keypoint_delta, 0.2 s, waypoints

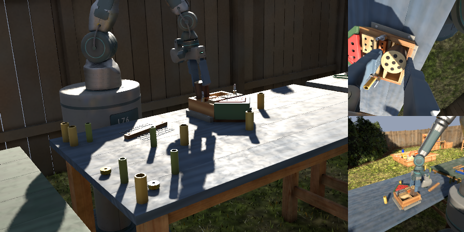R 78 305 1541, 11 99 -1, -55 7 83, 55. Base. Camera 1191, -1 28 96, 100 5 0

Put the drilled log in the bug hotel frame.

R498502501496501507506500491 B500500500
